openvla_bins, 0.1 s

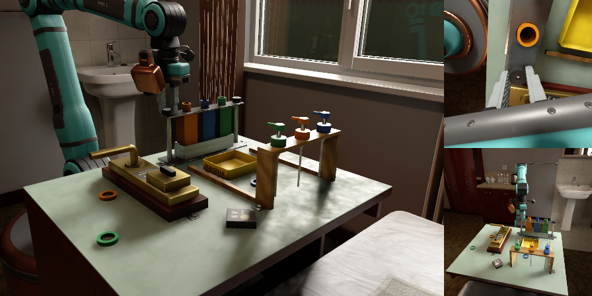R -142 -102 1015, -1 94 33, 90 15 -40, 25. Camera 386, 1 -95 -33

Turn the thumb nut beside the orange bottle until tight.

128 128 128 128 128 128 84
